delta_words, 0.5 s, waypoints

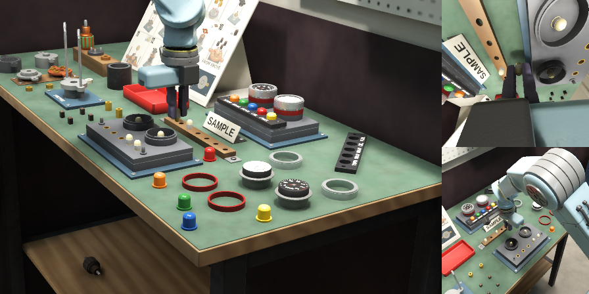R -63 430 1301, 0 100 0, -84 0 -54, 10. Camera 496, 1 36 93, 100 -3 0

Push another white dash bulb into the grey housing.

R left 90 up 4 near 57 tipaway 0 close 10
